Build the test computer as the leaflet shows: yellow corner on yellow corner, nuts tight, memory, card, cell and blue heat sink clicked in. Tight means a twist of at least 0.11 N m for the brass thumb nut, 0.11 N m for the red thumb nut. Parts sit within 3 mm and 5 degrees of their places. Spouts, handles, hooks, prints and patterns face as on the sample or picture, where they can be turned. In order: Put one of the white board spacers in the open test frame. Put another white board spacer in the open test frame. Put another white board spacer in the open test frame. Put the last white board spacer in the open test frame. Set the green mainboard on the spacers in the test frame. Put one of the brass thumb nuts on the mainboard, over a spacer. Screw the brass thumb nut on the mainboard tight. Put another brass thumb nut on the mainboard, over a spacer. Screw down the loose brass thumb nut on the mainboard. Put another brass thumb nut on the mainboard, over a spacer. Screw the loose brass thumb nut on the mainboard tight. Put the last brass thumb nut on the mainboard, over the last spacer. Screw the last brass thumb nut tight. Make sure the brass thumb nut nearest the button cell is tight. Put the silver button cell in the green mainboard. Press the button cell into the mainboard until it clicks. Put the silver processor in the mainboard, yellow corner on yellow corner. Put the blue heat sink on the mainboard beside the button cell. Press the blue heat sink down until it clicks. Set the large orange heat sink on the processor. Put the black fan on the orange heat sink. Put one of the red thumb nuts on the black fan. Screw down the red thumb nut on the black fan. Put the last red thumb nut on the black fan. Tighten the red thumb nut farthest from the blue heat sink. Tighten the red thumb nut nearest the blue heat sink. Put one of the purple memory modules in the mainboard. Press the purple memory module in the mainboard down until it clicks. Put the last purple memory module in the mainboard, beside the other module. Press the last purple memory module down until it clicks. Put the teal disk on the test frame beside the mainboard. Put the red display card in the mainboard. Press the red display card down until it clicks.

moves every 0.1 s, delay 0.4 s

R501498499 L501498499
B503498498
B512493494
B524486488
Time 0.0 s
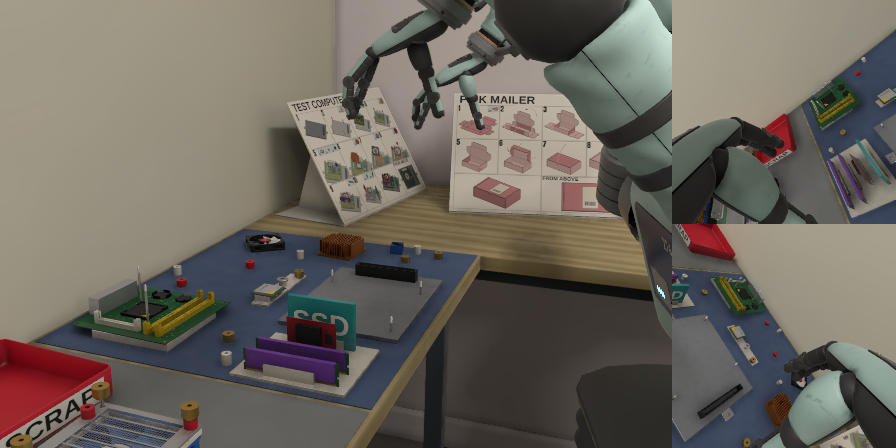C516 R546542547500600500401500513081t513490603i518589604m503590605e632528569 L517526464500600500599500487081t513510603i518411604m503410605e542496387

B535479483
B543474478
L498500503 B548470475
B550469474
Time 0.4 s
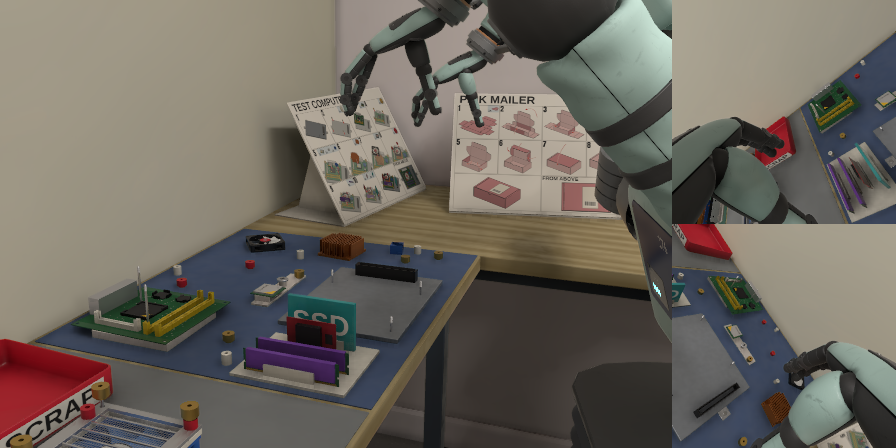C516 R543541553500600500401500515081t513490603i518589604m503590605e629528573 L512525471500600500599500485081t513510603i518411604m503410605e535497393

B549469475
B545472477
B539476480
B531481484
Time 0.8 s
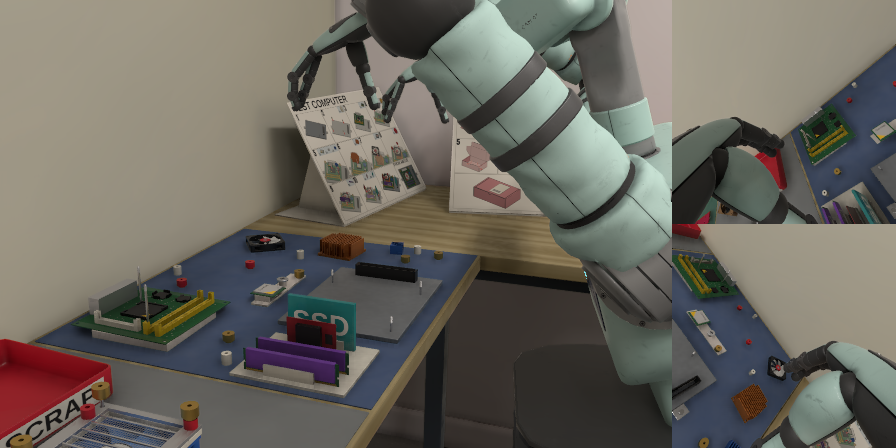C516 R532543575500600500402500522081t513490603i518589604m503590605e621528588 L496526494501600500598499478081t513510603i518411604m503410605e513497415

B520488490
B509495495
hold
hold
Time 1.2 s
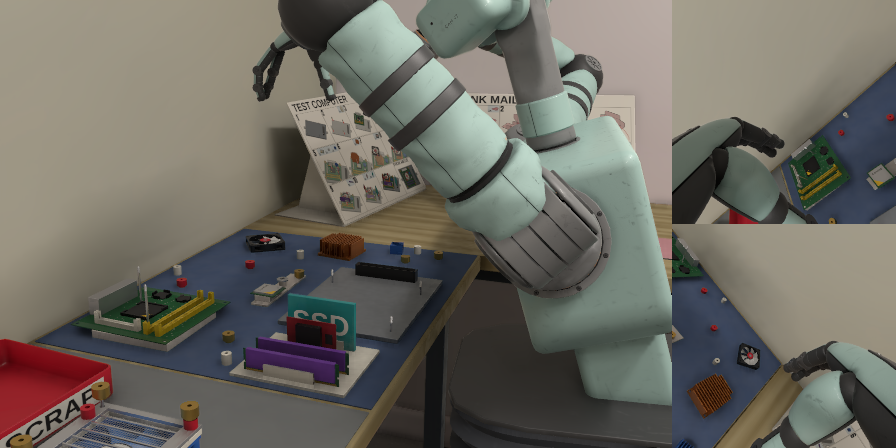C516 R524543595500600500404500528081t513490603i518589604m503590605e614528602 L483526518501600500596499472081t513510603i518411604m503410605e496496436

hold
hold
hold
hold
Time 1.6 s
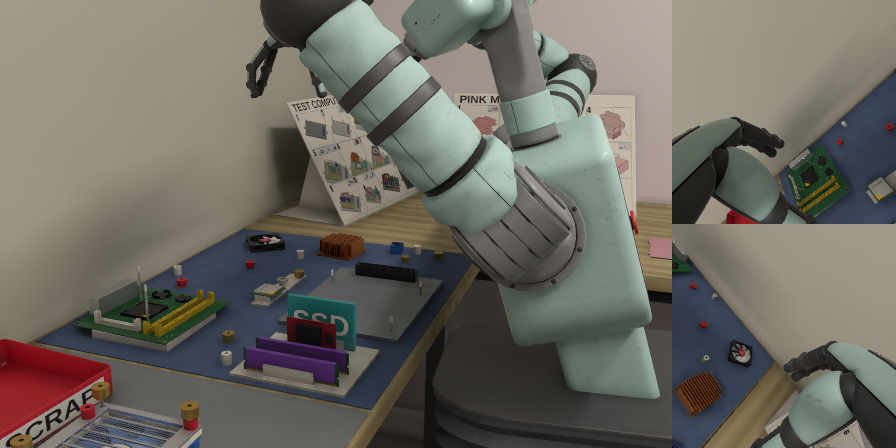C516 R525542595500600500404500529081t513490603i518589604m503590605e614528603 L484525518500600500596500471081t513510603i518411604m503410605e494496438

hold
hold
hold
hold
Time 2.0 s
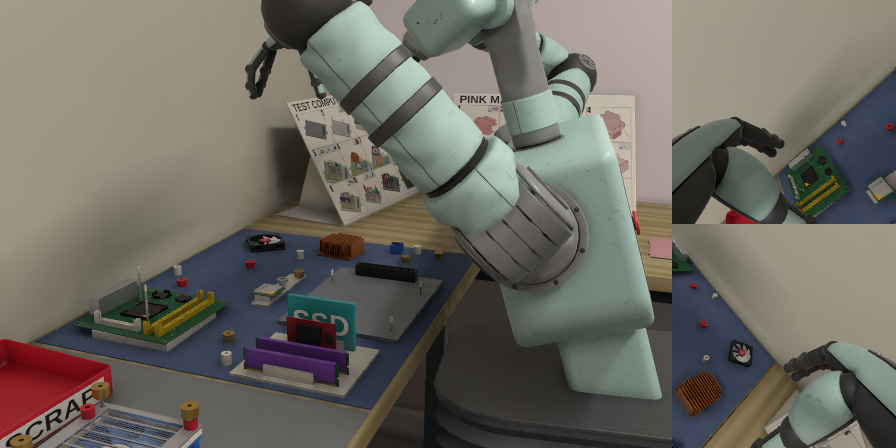C516 R524543596500600500404500529081t513490603i518589604m503590605e613528604 L482526519501600500596499471081t513510603i518411604m503410605e494496439

hold
Ri501500500m501500500
Ri502500500
Rm502500500
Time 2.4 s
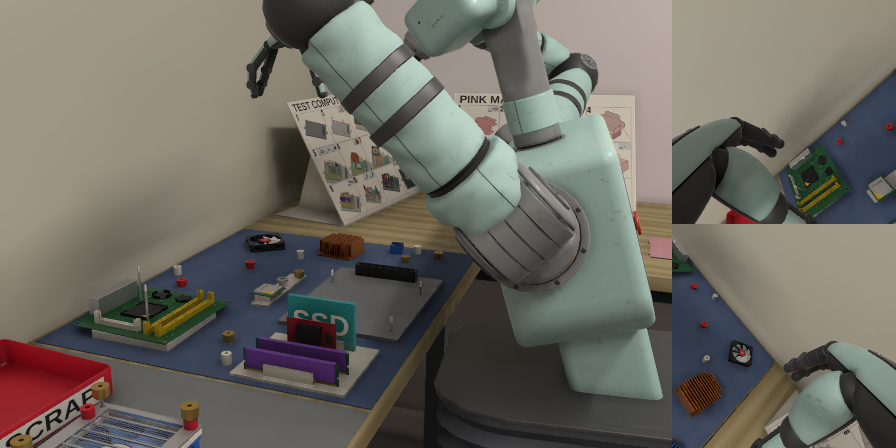C516 R525542596500600500404500529081t513490603i518589604m503590605e613528604 L483526518500600500596500471081t513510603i518411604m503410605e494496439

hold
hold
hold
hold
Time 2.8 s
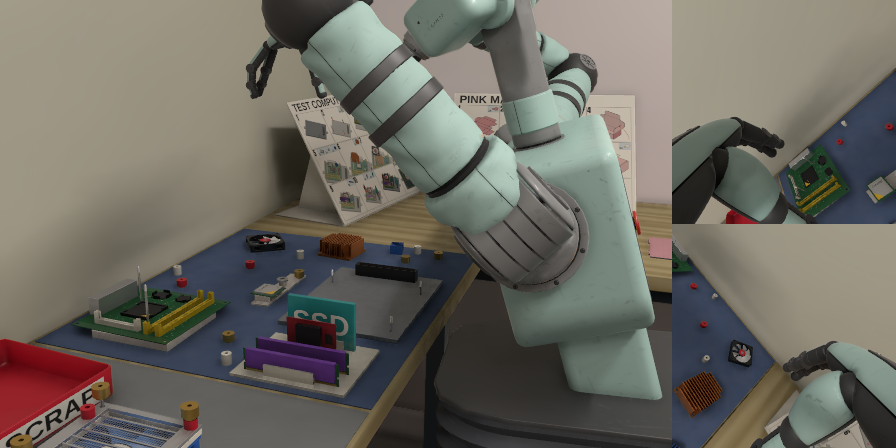C516 R525542596500600500404500529081t513490603i520589604m505590605e613528604 L483526518500600500596500471081t513510603i518411604m503410605e494496439

hold
R497499498501497499500
R488502497502489497500
R474508495503478494500e469497514
R461516492504468493500e454499518
R452525489503461494500
R447534485500457496500
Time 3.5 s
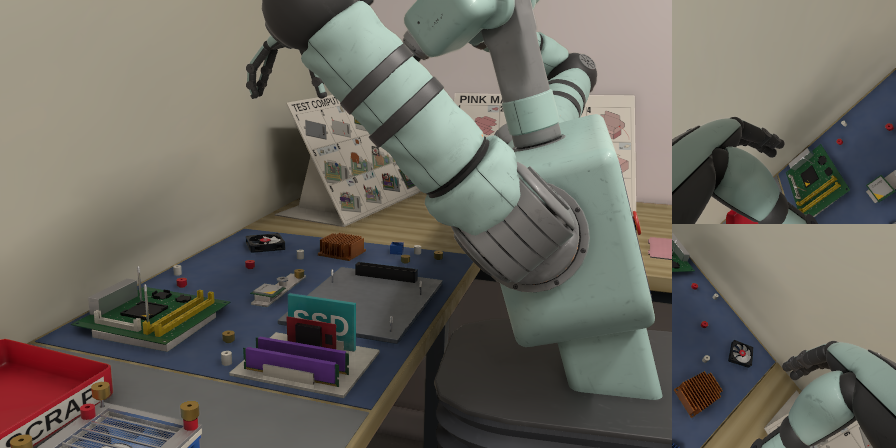C516 R522543596502600501402502521081t513490603i520589604m505590605e610528605 L483526518500600500596500471081t513510603i518411604m503410605e494496439

R448543482497456499500e437529516
R454547481495460503500e442538511
R463545482493468505500
R473536485494477505500
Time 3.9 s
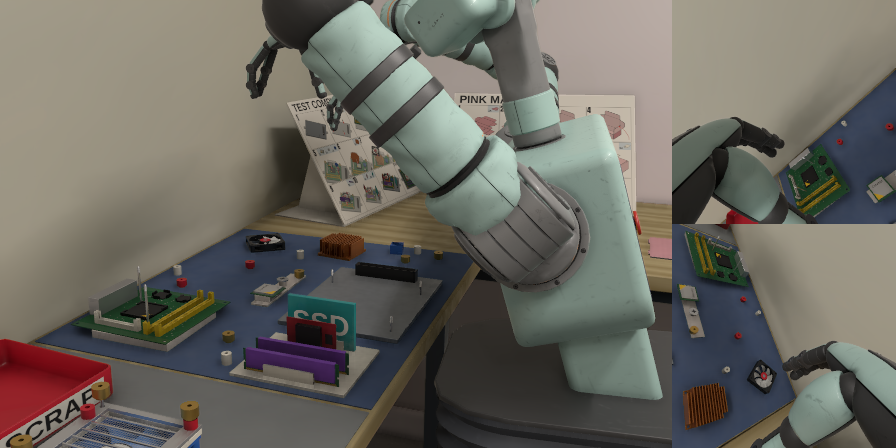C516 R505552592509599508404511473081t513490603i520589604m505590605e586531613 L483526519500600500596500471081t513510603i518411604m503410605e494496439

R485522489496486504500
R495509494
R500500497500499501500
R501498498
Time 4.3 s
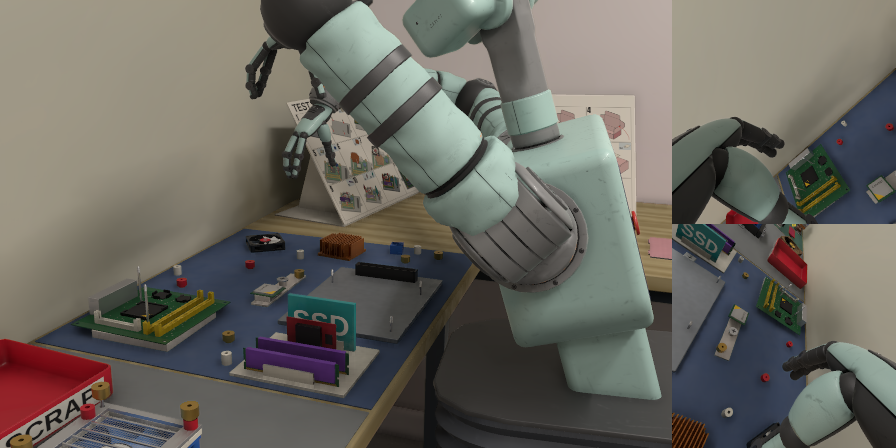C516 R485572585503600503433504426081t513490603i520589604m505590605e566546616 L483526519500600500596500471081t513510603i518411604m503410605e494496439

hold
hold
hold
R501497499
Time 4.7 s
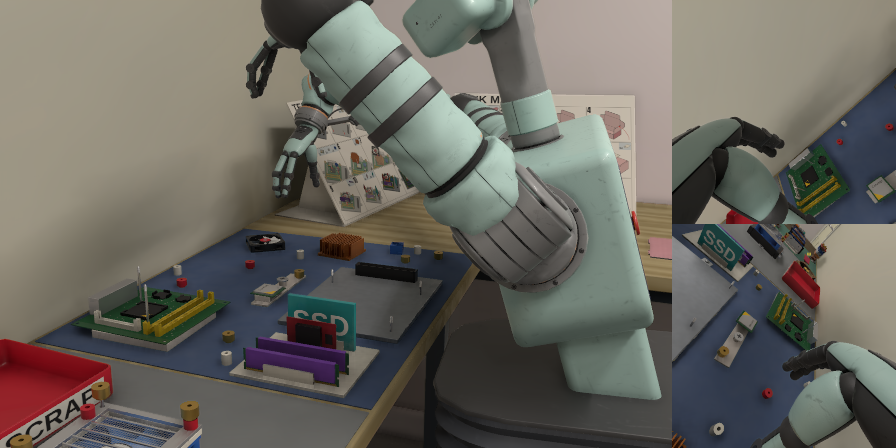C516 R483577583500600500440500420081t513490603i520589604m505590605e564548616 L483526518500600500596500471081t513510603i518411604m503410605e494496439

R502496498
hold
hold
R500505499t500501500i500497501m500499500
